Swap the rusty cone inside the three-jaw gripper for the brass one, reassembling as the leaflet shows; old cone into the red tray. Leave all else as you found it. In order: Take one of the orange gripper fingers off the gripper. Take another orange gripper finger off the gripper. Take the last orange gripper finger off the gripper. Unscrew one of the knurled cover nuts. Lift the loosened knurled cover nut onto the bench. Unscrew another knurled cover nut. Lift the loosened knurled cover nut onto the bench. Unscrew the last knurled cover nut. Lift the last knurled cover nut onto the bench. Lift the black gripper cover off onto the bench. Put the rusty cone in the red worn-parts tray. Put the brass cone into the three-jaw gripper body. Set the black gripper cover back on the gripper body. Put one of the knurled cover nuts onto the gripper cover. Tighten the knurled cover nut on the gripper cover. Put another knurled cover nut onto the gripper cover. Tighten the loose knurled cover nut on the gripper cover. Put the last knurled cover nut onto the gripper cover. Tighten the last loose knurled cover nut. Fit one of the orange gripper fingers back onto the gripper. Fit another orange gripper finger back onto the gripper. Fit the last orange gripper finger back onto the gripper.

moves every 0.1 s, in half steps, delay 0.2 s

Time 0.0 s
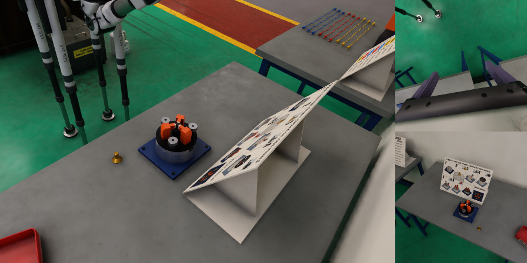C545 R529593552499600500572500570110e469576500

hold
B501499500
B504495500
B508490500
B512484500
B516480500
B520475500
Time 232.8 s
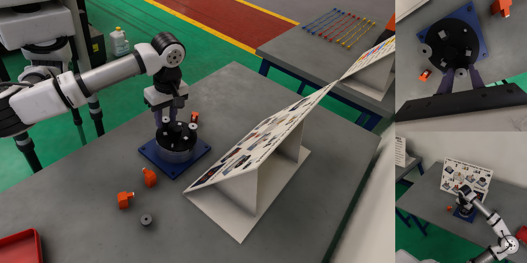C545 R491633389500600500427500432035e411599355

R500500500500374500500e496494501
R500500500500376500500e500502500
R500500500500376500500e500500500
R500500500500374500500e504506499
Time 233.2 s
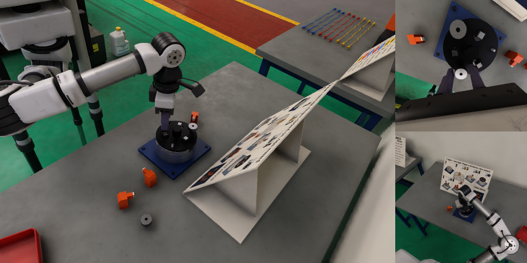C545 R491633389500600500507500400035e411598355

R500500500498374501500e498496501
R500500500498374501500e498498501
R500500500498374501500e501496502
R500500500501374502500e504506499
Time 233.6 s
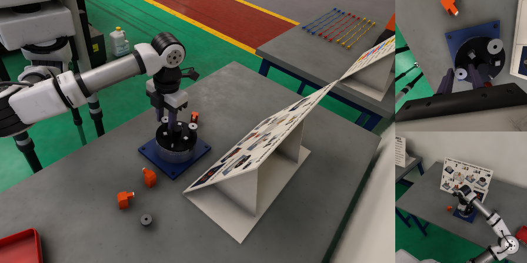C545 R491633389500600500582500443035e411599355

R500500500501374502500e502502499
R500500500500376500500e498496501
R500500500498376501500e500500500
R500500500498374501500e500502500
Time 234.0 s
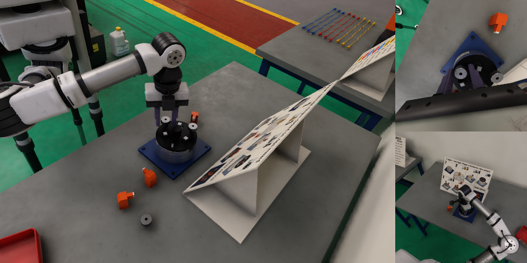C545 R491633389500600500596500529035e411599355

R500500500500374500500e502504499
R500500500500374500500e500500500
R500500500498374501500e504506499
R500500500498384501479
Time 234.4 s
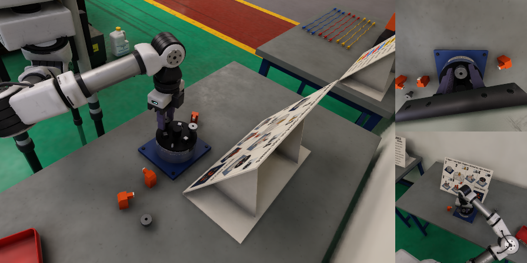C545 R491633389500600500547500588035e411599355

R500500500500424500500
R500500500500470500500
hold
hold
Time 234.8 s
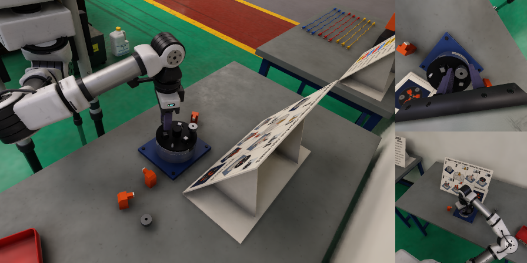C545 R491633389500600501471500596035e413603354

hold
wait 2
R500500500500550500500
R500500500500600500500e484458511
R500500500500624500500
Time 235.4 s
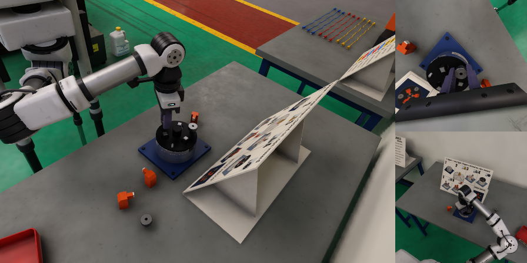C545 R491633389500600500471500596025e413603354

R500500500502624499500
R500500500502624499500
R500500500502626499500e490476509
R500500500502626499500e497492503
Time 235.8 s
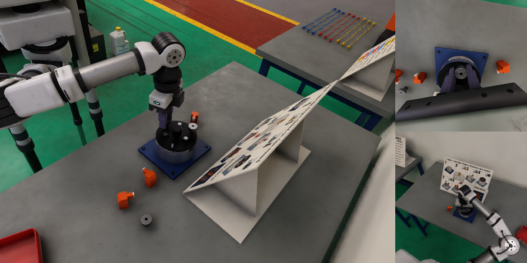C545 R491633389500600500547500588025e409594356

R500500500501626498500e496496501
R502500499501626498500e500502500
R502500499499626498500e499504498
R502500499499624498500e499504498
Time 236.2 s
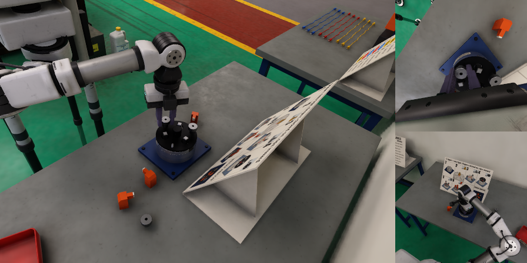C545 R491633389500600500598500519025e408590358

R502500499501624498500e499504498
R502500499499626498500e496496501
R502500499499626498500e498500499
R502500499499626498500e499504498
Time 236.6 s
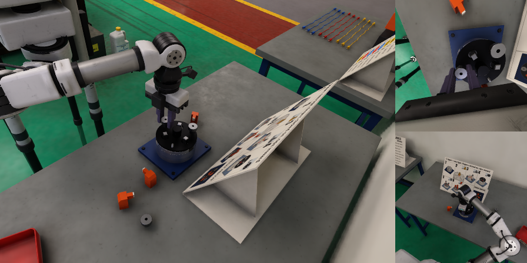C545 R491633389499600500576501435025e408591358

R502500499499626498500e498502499
R502500499499626498500e499502498
R502500499499626498500e496494501
R502500499499626498500e498500501
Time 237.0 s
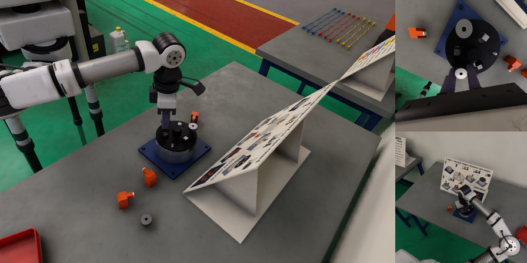C545 R491633389499600501497500400025e408591358

R502500499499626498500e497496503
R502500499499626498500e498498501
R502500499499626498500e501504498
R502500499499624498500e500500500
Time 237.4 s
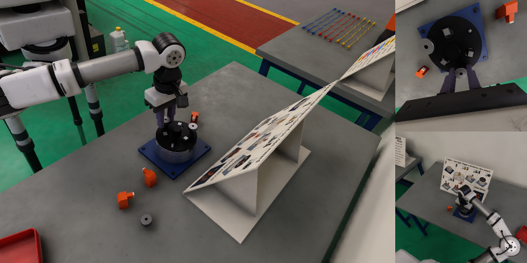C545 R491633389500600500420500440025e408590358

R502500499499624498500e500502500
R502500499499626498500
R502500499499618498514e487466514
R502500499499576498510
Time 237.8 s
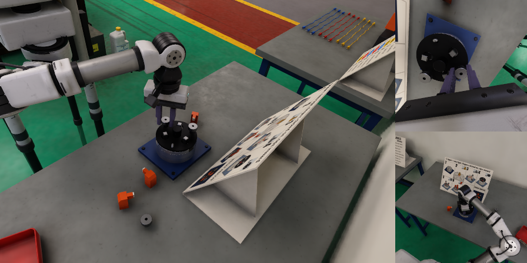C545 R491633389500600500403500525025e408590358

R500500500499530498500
hold
hold
R500500500500500500500
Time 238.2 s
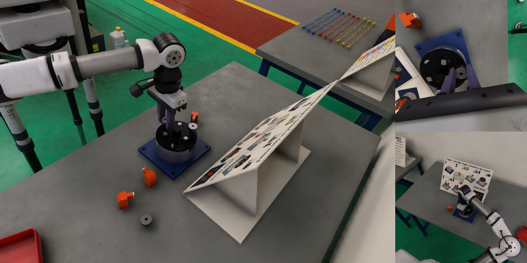C545 R491633389500600500432500573028e407586360

R500500500500492500500
R500500500500450500500
R500500500500404500500
R500502500500380500500
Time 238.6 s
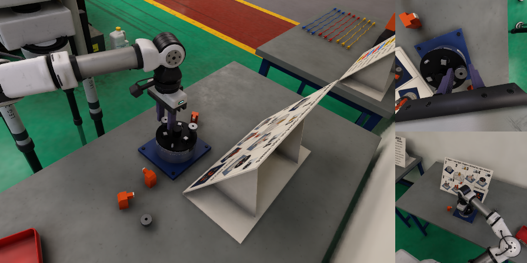C545 R491633389500600500431500572035e406586360

R500500500500376500500e521556479
R500500500498374501500
R500500500498374501500e510524493
R500500500498374501500
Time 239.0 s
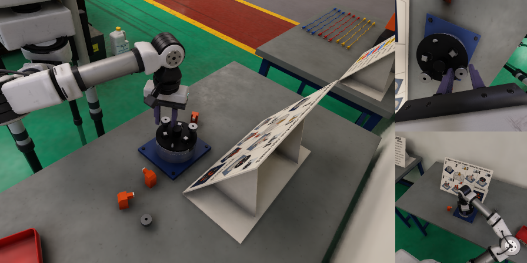C545 R491633389500600501400500504035e409595356

R500500500498376501500e500500500
R502502499500376500500e500500500
R499500498498374501500e497490503
R500500500498374501500e504506499
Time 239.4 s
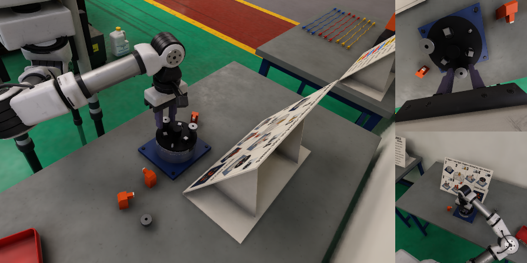C545 R491633389500600500435500424035e411599355

R500500500498374501500e500500500
R500500500501374502500e500498500
R498500499501374502500e498498501
R500500500500376500500e496496501
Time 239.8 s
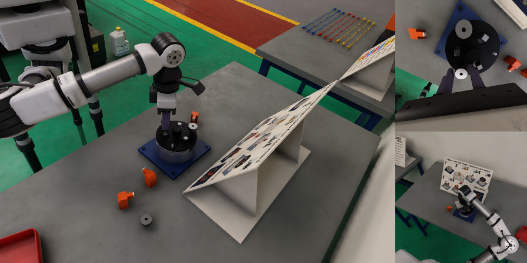C545 R491633389500600500519500402035e411599355

R500500500500376500500e502504499
R500498500498374501500e500498500
R500500500498374501500e504504499
R500500500500374500500e498496501
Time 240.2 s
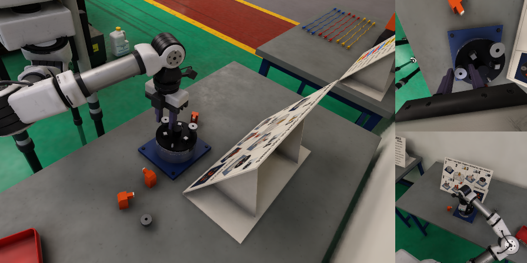C545 R491633389500600500588500453035e411599355

R500502500500374500500e502506499
R500500500498374501500e498498501
R500500500498374501500e502500501
R500500500499376502500e501494502
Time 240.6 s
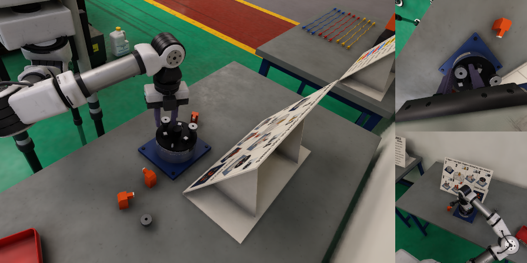C545 R491633389500600500592500540035e411599355

R500500500501376502500
R500500500500374500500e503510497
R500500500500382500479e501506498
R500500500498424501500
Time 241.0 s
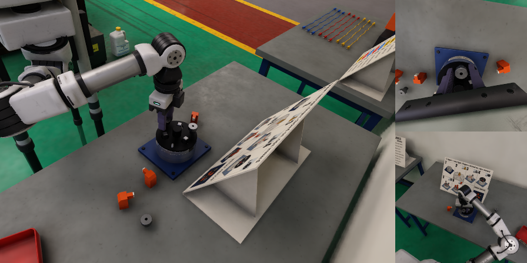C545 R491633389500600500526500596035e412600354

hold
R500500500500496500500
hold
hold
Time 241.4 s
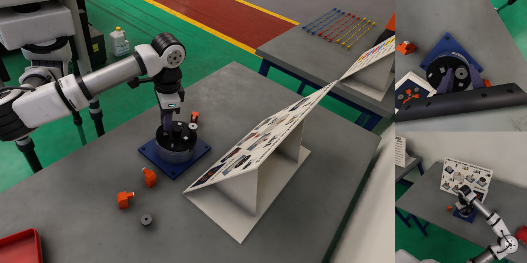C545 R491633389500600500471500596035e412601354

hold
hold
R500498500500550500500
R500500500500600500500
R500500500500624500500e480450516
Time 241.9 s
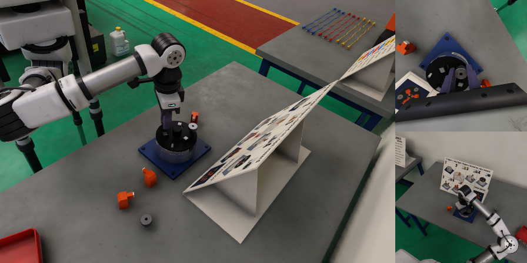C545 R491633389500600500471500596025e412601354

R500500500500624500500
R500500500500624500500e485462515
R500500500499626498500e492482507
R500500500499626498500e499502498
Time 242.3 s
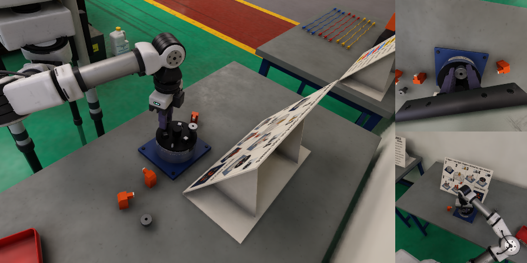C545 R491633389500600500547500588025e409593357

R500500500502626499500e499502498
R500500500502626499500e500500500
R500500500501626498500e498500501
R502500499499624498500e499496502
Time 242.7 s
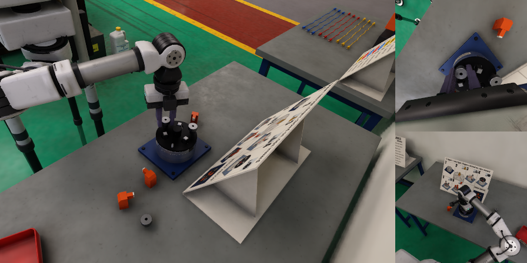C545 R491633389500600500598500518025e408591357

R502500499499624498500e500500500
R502500499499626498500e501504498
R502500499499626498500e499502498
R502500499499626498500e499504498
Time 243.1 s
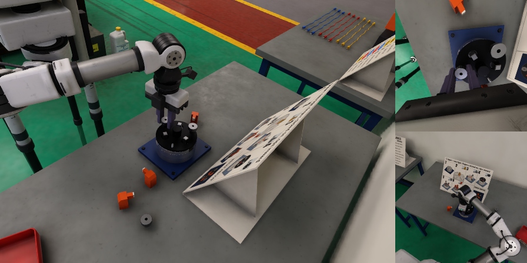C545 R491633389499600500583501444025e408590358

R502500499499626498500e497494503
R502500499499626498500e498498501
R502500499499626498500e501504498
R502500499499626498500e500500500
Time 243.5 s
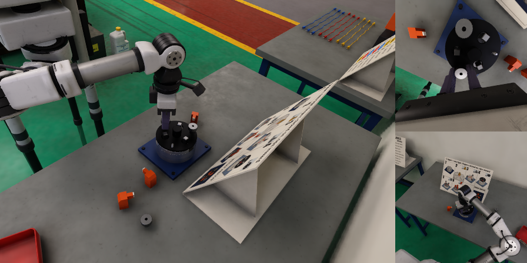C545 R491633389499600500496500400025e408591358

R502500499499626498500e500502500
R502500499500626500500e499496502
R502500499500626500500e500498500
R502500499499626498500e498498501
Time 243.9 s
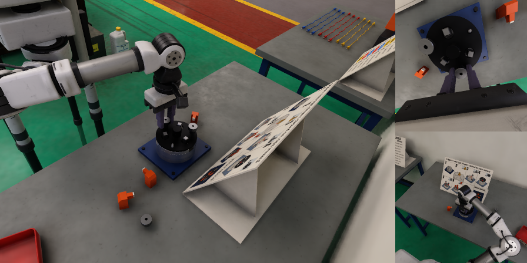C545 R491633389500600500427500432025e408591357

R502500499499626498500e498498501
R502500499499626498500
R502500499501618498515e493486506
R502500499499576498510e499504498
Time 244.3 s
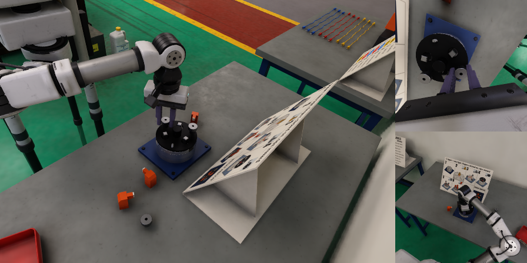C545 R491633389500600500403500526025e408590358

hold
R500500500500504500500
R500500500500500500500
hold
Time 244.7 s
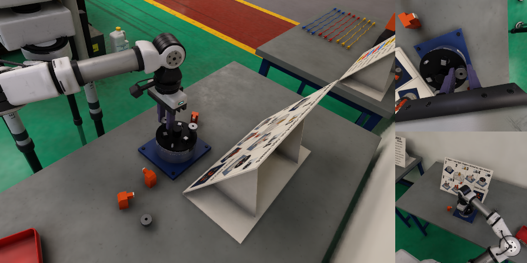C545 R491633389500600500432500574034e408589358

R500500500500492500500
R500500500500452500500
R500500500500408500500
R500500500500386500500
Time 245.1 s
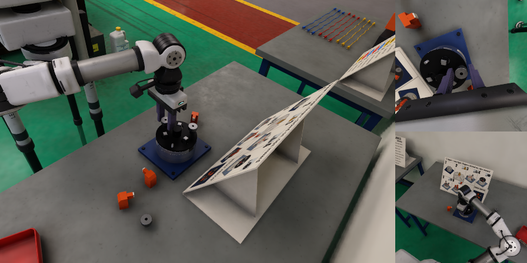C545 R491633389500600500431500572035e408589358

R500500500500382500500e520550484
R500500500498380501500e510528491
R500500500498380501500e505512496
R498498501498380501500e498498501
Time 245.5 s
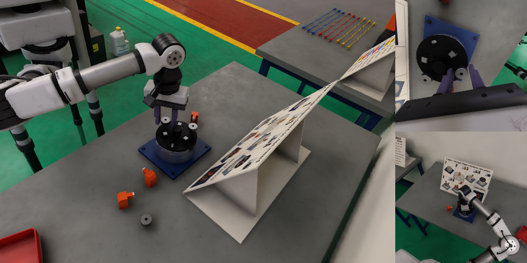C545 R491633389500600501400500508035e411597355

R500500500500380500500e501506498
R499502498500382500500e498498501
R500500500500382500500e500500500
R500500500498380501500e497492503
